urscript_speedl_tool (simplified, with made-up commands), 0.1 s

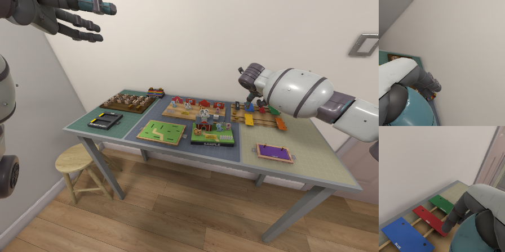R 366 390 683, -1 94 33, 99 -4 15, 36, tips 22 19 153, 22 97 154, 9 54 93. L -227 8 443, 72 21 67, 69 -33 -64, 119, tips 21 14 152, 30 -130 154, 6 -130 154. Base. Camera 454, 0 62 79, 100 0 0

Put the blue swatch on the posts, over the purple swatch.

right: speedl(in_tool([0.138, 0.014, 0.069, -0.14, 0.14, 0.71]), a=5)
right: rq_move(177)
right: set_thumb([0.000, 0.000, 0.000])
right: set_index([0.000, 0.000, 0.000])
right: set_middle([0.000, 0.000, 0.000])
left: speedl(in_tool([0.000, 0.000, 0.000, 0.00, 0.00, 0.00]), a=5)
left: rq_move(0)
left: set_thumb([0.000, 0.000, 0.000])
left: set_index([0.000, 0.000, 0.000])
left: set_middle([0.000, 0.000, 0.000])
set_base([0.000, 0.000, 0.00])
